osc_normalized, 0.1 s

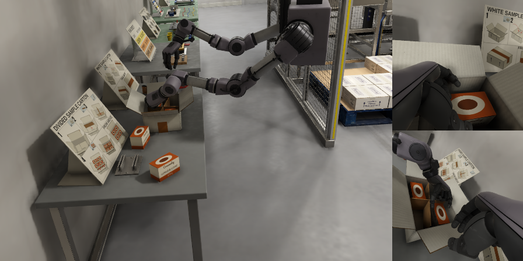R 707 -75 237, 4 11 -99, 48 87 12, 18, tips 15 30 124, 22 63 126, 5 63 125, -11 40 66, -27 38 59. L 754 110 96, 20 -66 -72, -93 -35 7, 46, tips 13 -7 124, 24 -90 125, 5 -45 81, -11 -40 71, -27 -38 59. Base. Camera 41 1729 814, 26 -85 -46, -96 -26 -7

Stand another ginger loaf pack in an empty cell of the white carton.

[0.000, 0.000, 0.000, 0.000, 0.000, 0.000, 0.62, 0.000, 0.000, 0.000, 0.000, 0.000, 0.000, 0.000, 0.000, 0.000, 0.000, 0.000, 0.000, 0.000, 0.000, 0.000, -0.002, -0.001, 0.047, 0.000, 0.000, 0.000, 0.09, 0.009, -0.011, 0.000, -0.001, 0.017, 0.000, 0.000, 0.002, -0.006, 0.000, 0.000, -0.020, 0.000, 0.000, 0.000, 0.000, 0.000, 0.000]
